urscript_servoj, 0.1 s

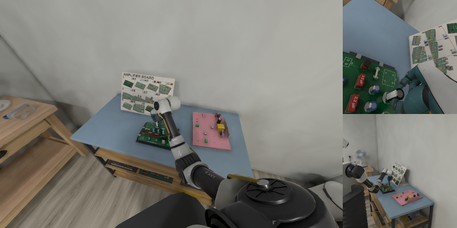R joints 34 2 88 20 -86 -27, 595 -189 71, 2 0 -100, 86 51 1, 10, tips 14 30 124, 15 64 125, 6 45 62, -10 43 56, -22 41 51. Torso joints 349. Base. Head -26 41. Camera 85 -40 636, 65 -33 -68, -43 -90 1
servoj([0.6000, 0.0348, 1.5314, 0.3469, -1.5076, -0.4641])
rq_move(229)
set_thumb([0.014, 0.030, 0.124])
set_index([0.015, 0.064, 0.125])
set_middle([0.006, 0.045, 0.062])
set_ring([-0.010, 0.043, 0.056])
set_little([-0.022, 0.041, 0.051])
set_torso([0.349])
set_base([0.000, 0.000, 0.0000])
set_head([-0.4504, 0.7201])

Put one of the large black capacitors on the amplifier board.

servoj([0.5893, 0.0210, 1.5378, 0.3105, -1.4930, -0.4291])
rq_move(255)
set_thumb([0.016, 0.045, 0.120])
set_index([0.018, 0.048, 0.121])
set_middle([0.006, 0.045, 0.063])
set_ring([-0.010, 0.042, 0.056])
set_head([-0.4476, 0.7213])
